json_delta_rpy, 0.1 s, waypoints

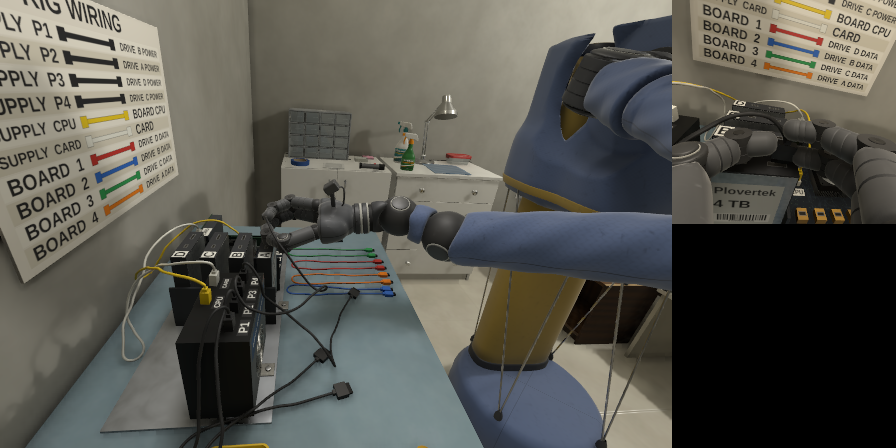R 242 -990 980, -9 -98 -15, -98 7 16, 9, tips 0 -18 158, 15 8 158, -15 19 162. Base. Camera 787 -902 1231, -91 9 -41, 7 100 7

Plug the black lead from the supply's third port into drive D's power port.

{"arm": {"position": {"x": 1.0, "y": -0.6, "z": 0.2}, "rotation": {"roll": -0.3, "pitch": 0.3, "yaw": -0.1}, "grip": 0.00, "thumb": {"thumb_x": 0.0, "thumb_y": 13.6, "thumb_z": -7.6}, "index": {"index_x": 0.0, "index_y": -6.2, "index_z": -3.7}, "middle": {"middle_x": 0.0, "middle_y": -17.3, "middle_z": -8.4}}}
